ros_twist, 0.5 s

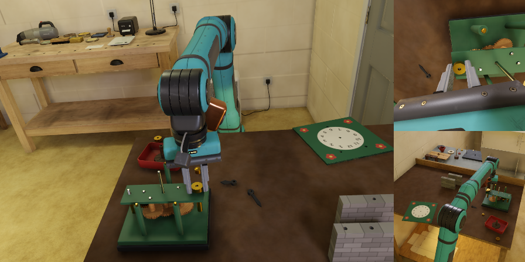R 832 20 1004, 0 0 -100, 28 -96 0, 24. Base. Camera 1335 164 1453, -83 -21 -51, -19 98 -10

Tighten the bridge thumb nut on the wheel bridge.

twist: {linear: {x: 0.002, y: 0.000, z: 0.000}, angular: {x: 0.00, y: 0.00, z: 1.61}}
gripper: {position: 0.039}
cmd_vel: {linear: {x: 0.000, y: 0.000}, angular: {z: 0.000}}
